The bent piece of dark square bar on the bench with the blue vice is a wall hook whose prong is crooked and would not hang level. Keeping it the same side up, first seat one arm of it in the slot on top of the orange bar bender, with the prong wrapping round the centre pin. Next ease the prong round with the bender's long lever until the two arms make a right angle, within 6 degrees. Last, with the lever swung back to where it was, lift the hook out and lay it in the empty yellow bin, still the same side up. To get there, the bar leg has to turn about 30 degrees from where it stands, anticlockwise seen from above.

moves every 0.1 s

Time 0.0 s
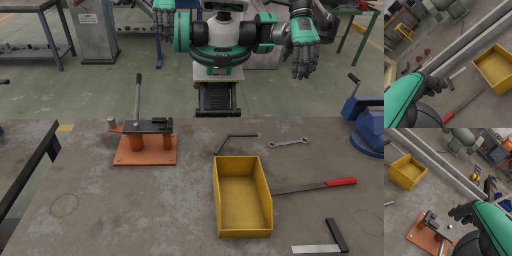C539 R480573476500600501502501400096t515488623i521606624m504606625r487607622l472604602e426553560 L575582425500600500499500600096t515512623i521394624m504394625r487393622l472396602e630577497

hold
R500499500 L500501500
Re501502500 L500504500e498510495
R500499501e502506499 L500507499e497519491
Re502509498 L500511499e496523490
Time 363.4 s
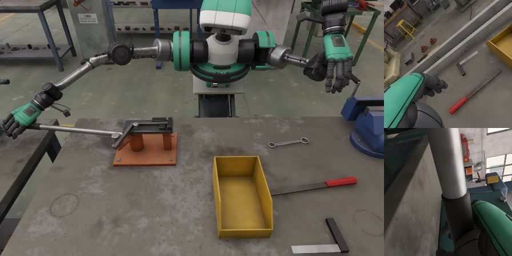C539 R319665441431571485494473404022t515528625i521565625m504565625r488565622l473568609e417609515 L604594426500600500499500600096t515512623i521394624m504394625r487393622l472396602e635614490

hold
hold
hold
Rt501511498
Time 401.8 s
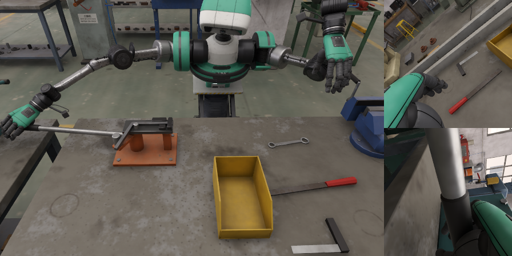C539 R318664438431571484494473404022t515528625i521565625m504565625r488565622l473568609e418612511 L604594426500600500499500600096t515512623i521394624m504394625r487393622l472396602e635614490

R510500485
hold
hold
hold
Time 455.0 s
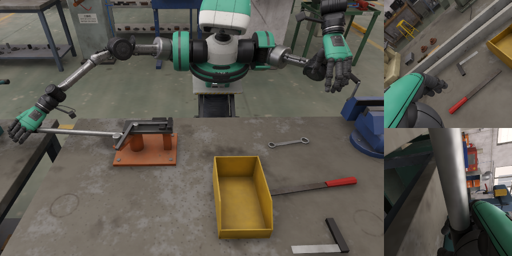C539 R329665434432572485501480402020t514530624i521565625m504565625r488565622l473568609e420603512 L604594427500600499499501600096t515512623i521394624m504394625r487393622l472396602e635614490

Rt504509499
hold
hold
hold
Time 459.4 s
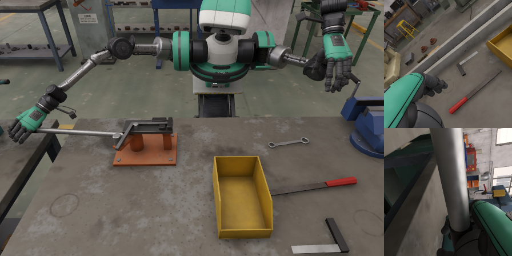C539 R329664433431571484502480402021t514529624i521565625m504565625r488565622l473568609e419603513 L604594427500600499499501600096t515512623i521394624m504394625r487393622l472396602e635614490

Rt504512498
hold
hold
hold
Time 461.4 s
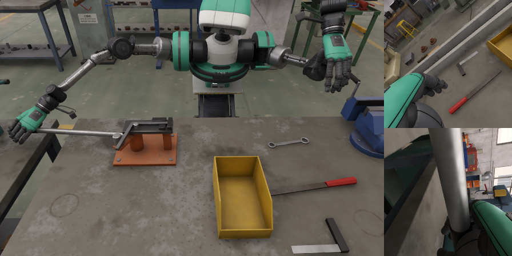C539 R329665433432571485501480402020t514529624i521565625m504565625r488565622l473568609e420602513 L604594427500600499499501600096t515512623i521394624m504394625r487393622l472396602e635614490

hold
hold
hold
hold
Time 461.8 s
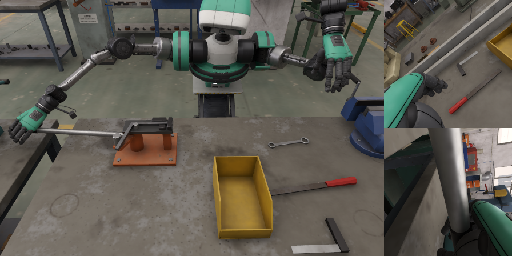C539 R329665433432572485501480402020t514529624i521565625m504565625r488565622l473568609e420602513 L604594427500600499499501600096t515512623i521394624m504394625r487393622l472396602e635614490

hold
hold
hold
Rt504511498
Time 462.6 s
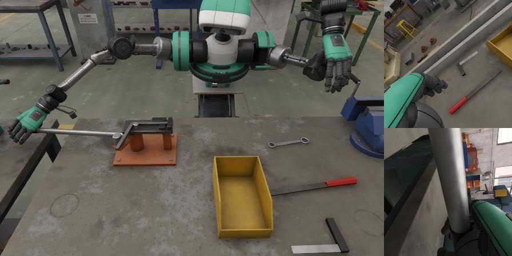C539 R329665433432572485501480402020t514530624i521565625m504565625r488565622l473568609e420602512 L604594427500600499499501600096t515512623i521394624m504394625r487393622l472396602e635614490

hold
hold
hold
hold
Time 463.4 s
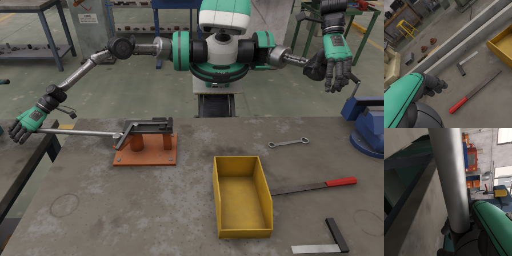C539 R329665433432572485501480402021t513529624i521565625m504565625r488565622l473568609e420602513 L604594427500600499499501600096t515512623i521394624m504394625r487393622l472396602e635614490

hold
hold
hold
hold
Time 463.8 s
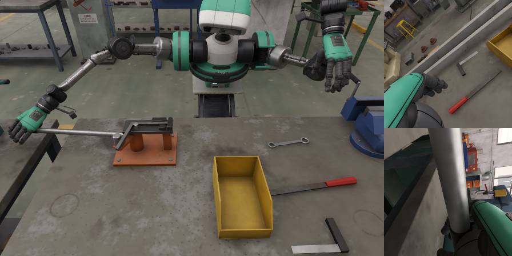C539 R329665433432571485501480402021t513529624i521565625m504565625r488565622l473568609e420602513 L604594427500600499499501600096t515512623i521394624m504394625r487393622l472396602e635614490

hold
hold
hold
hold
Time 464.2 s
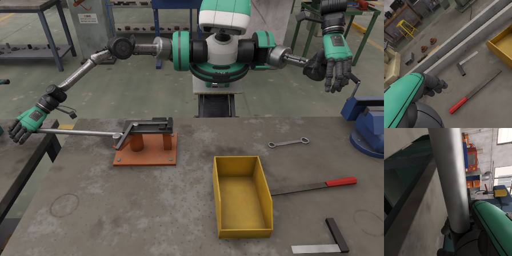C539 R329665433432571485501480402021t513529624i521565625m504565625r488565622l473568609e420602513 L604594427500600499499501600096t515512623i521394624m504394625r487393622l472396602e635614490

hold
hold
hold
hold
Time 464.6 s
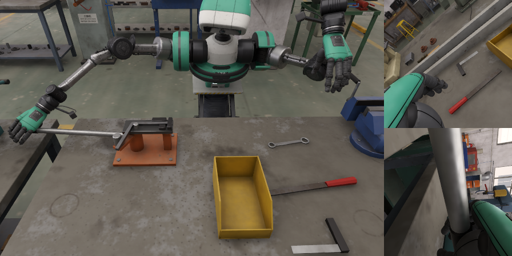C539 R329665433432572485501480402021t513529624i521565625m504565625r488565622l473568609e420602513 L604594427500600499499501600096t515512623i521394624m504394625r487393622l472396602e635614490

hold
Rt504512498
hold
Rt504512499
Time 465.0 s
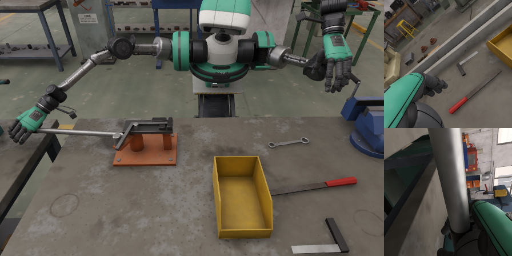C539 R329665433432572485501480402020t513529624i521565625m504565625r488565622l473568609e420602512 L604594427500600499499501600096t515512623i521394624m504394625r487393622l472396602e635614490

hold
hold
hold
hold
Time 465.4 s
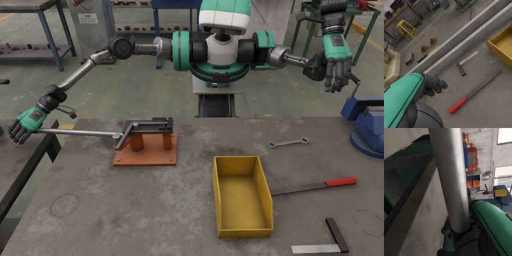C539 R329665433432571485501480402021t513529625i521565625m504565625r488565622l473568609e420602513 L604594427500600499499501600096t515512623i521394624m504394625r487393622l472396602e635614490

hold
hold
Rt505512498
hold
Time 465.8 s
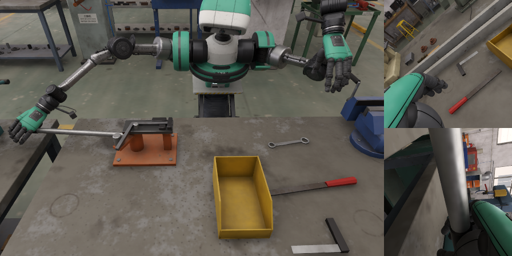C539 R329665433432571485501480402021t513529625i521565625m504565625r488565622l473568609e420602513 L604594427500600499499501600096t515512623i521394624m504394625r487393622l472396602e635614490

hold
hold
hold
hold
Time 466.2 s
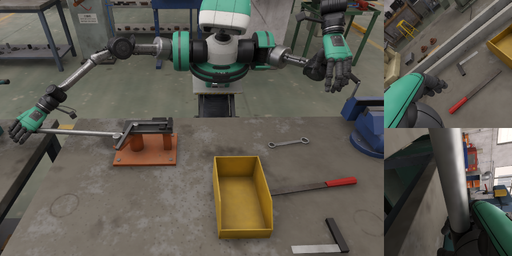C539 R329665433432571485501480402020t514530624i521565625m504565625r488565622l473568609e420602513 L604594427500600499499501600096t515512623i521394624m504394625r487393622l472396602e635614490

hold
hold
Rt504510498
hold
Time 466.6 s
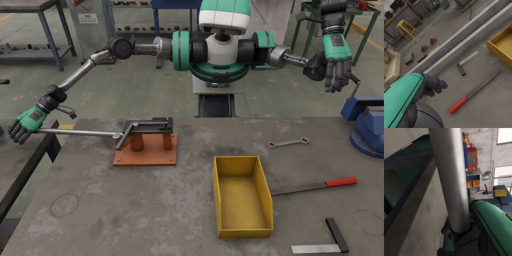C539 R329665433432571485501480402020t514530624i521565625m504565625r488565622l473568609e420602513 L604594427500600499499501600096t515512623i521394624m504394625r487393622l472396602e635614490

hold
hold
hold
Rt504509499
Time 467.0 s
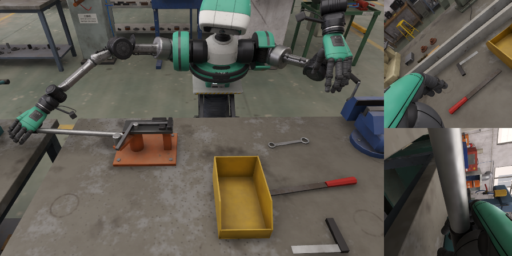C539 R329665433432572485501480402020t514530624i521565625m504565625r488565622l473568609e420602512 L604594427500600499499501600096t515512623i521394624m504394625r487393622l472396602e635614490

hold
hold
hold
hold
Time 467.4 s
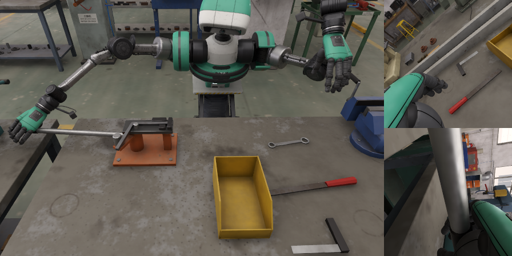C539 R329665433432572485501480402020t513529624i521565625m504565625r488565622l473568609e420602512 L604594427500600499499501600096t515512623i521394624m504394625r487393622l472396602e635614490

hold
R510499482t504509499
hold
hold
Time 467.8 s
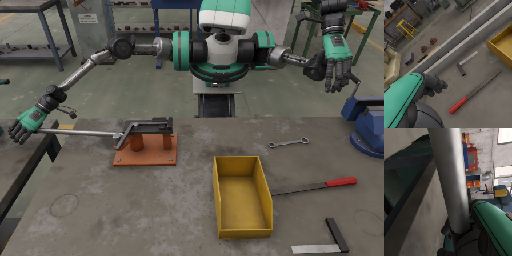C539 R329665433432572485501481402021t513529624i521565625m504565625r488565622l473568609e420602512 L604594427500600499499501600096t515512623i521394624m504394625r487393622l472396602e635614490

hold
hold
hold
hold
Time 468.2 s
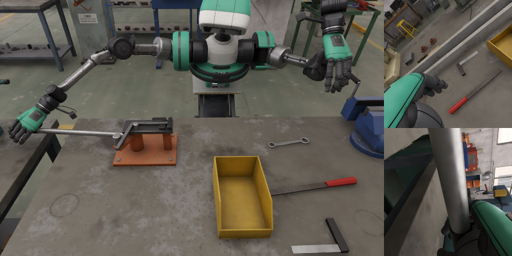C539 R329665433432571485501480402021t513529624i521565625m504565625r488565622l473568609e420602512 L604594427500600499499501600096t515512623i521394624m504394625r487393622l472396602e635614490

hold
hold
hold
hold
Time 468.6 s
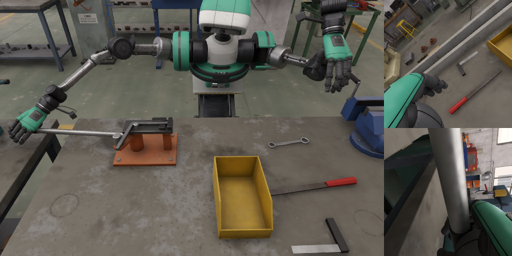C539 R329665433432571485501480402021t514529624i521565625m504565625r488565622l473568609e420602512 L604594427500600499499501600096t515512623i521394624m504394625r487393622l472396602e635614490

hold
hold
hold
hold
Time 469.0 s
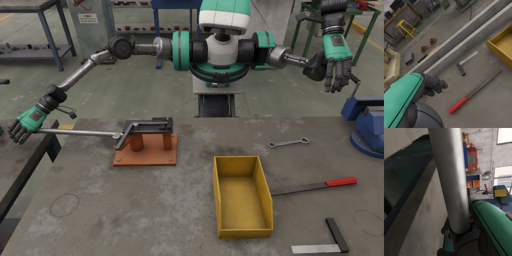C539 R329665433432571485501480402021t514529624i521565625m504565625r488565622l473568609e420602513 L604594427500600499499501600096t515512623i521394624m504394625r487393622l472396602e635614490

hold
hold
hold
hold
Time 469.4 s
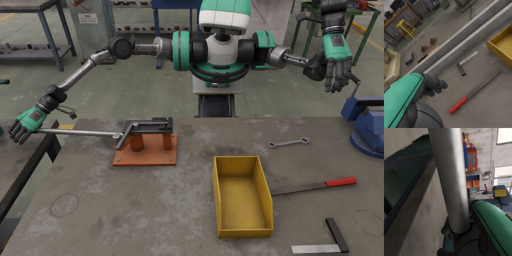C539 R329665433432571485501480402021t514529624i521565625m504565625r488565622l473568609e420602513 L604594427500600499499501600096t515512623i521394624m504394625r487393622l472396602e635614490

hold
hold
hold
hold
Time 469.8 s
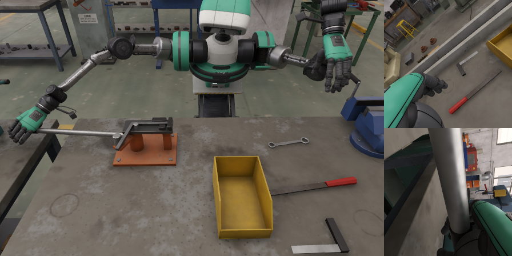C539 R329665433431571485501480402021t514529624i521565625m504565625r488565622l473568609e420602513 L604594427500600499499501600096t515512623i521394624m504394625r487393622l472396602e635614490

Rt504510499
hold
hold
Rt504511499
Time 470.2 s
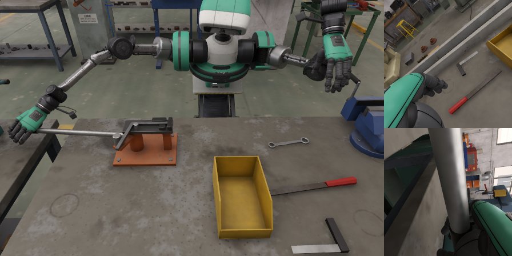C539 R329665433431571485501480402021t514528624i521565625m504565625r488565622l473568609e420602513 L604594427500600499499501600096t515512623i521394624m504394625r487393622l472396602e635614490

hold
hold
hold
hold
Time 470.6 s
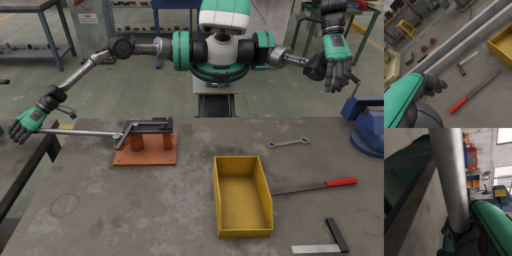C539 R329665433431571485501480402022t513528625i521565625m504565625r488565622l473568609e420602513 L604594427500600499499501600096t515512623i521394624m504394625r487393622l472396602e635614490

Rt504512498
hold
Rt504512498
hold
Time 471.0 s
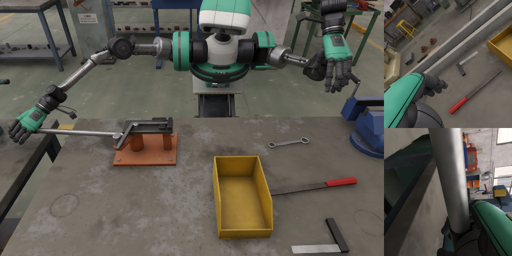C539 R329665433431571485501480402020t514529624i521565625m504565625r488565622l473568609e420602513 L604594427500600499499501600096t515512623i521394624m504394625r487393622l472396602e635614490

hold
hold
hold
hold
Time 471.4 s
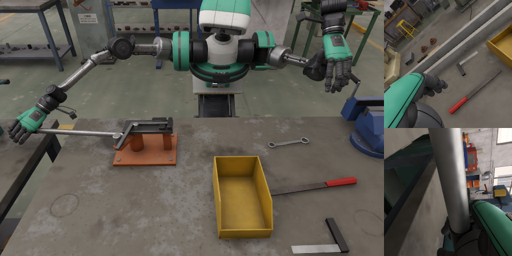C539 R329665433431571485501480402020t514530624i521565625m504565625r488565622l473568609e420602513 L604594427500600499499501600096t515512623i521394624m504394625r487393622l472396602e635614490

hold
hold
hold
R510499482
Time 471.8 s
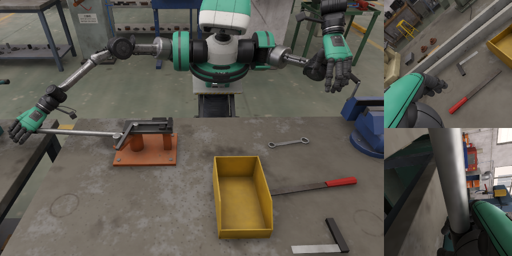C539 R329665433431571485501480402020t514530624i521565625m504565625r488565622l473568609e420602512 L604594427500600499499501600096t515512623i521394624m504394625r487393622l472396602e635614490

Rt504510499
hold
hold
R511500482
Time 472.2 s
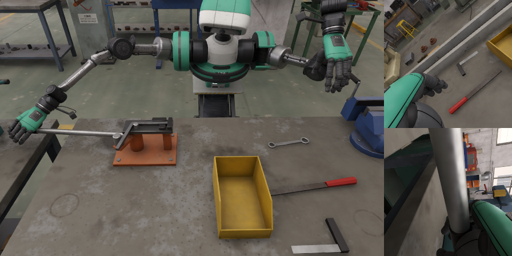C539 R329664433431571485501480402021t514529625i521565625m504565625r488565622l473568609e420603513 L604594427500600499499501600096t515512623i521394624m504394625r487393622l472396602e635614490

hold
R511500482
hold
hold
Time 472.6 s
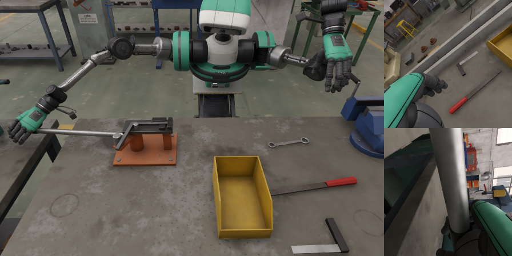C539 R329664433431571485501480402021t514528625i521565625m504565625r488565622l473568609e420603513 L604594427500600499499501600096t515512623i521394624m504394625r487393622l472396602e635614490

hold
hold
hold
hold
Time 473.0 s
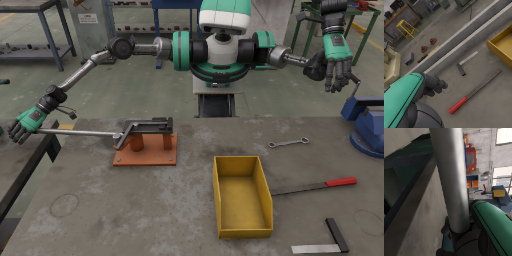C539 R329664433431570485501480402021t515528625i521565625m504565625r488565622l473568609e419603513 L604594427500600499499501600096t515512623i521394624m504394625r487393622l472396602e635614490

Rt503512498
hold
hold
hold
